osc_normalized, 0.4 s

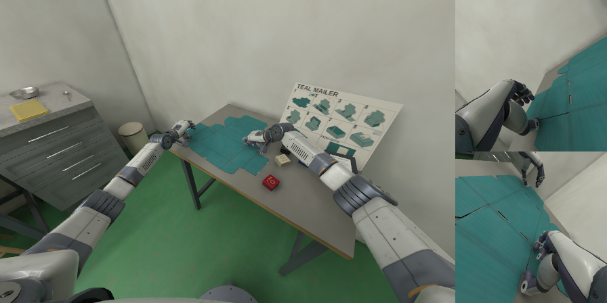R 730 -58 800, 21 0 -98, 54 84 12, 31, tips 15 16 107, 16 79 108, 6 44 75, -9 40 66, -21 39 60. L 795 288 830, 60 -15 -78, -76 19 -62, 40, tips 13 -21 124, 21 -75 125, 4 -76 125, -12 -76 122, -28 -78 109. Base. Head 6 44. Camera 131 9 1340, 72 8 -69, 11 -99 0

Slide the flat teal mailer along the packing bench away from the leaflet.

[-0.119, 0.024, 0.002, 0.004, -0.004, 0.078, 0.35, 0.007, -0.004, -0.002, 0.000, 0.000, 0.000, 0.000, 0.000, 0.000, 0.000, 0.000, 0.000, 0.000, 0.000, 0.000, -0.222, 0.037, -0.002, 0.005, 0.011, 0.078, -0.01, 0.008, 0.014, 0.000, 0.000, 0.000, 0.000, 0.000, 0.000, 0.000, 0.000, 0.000, 0.000, 0.000, 0.000, 0.000, 0.002, -0.001, 0.000, 0.000, 0.000]
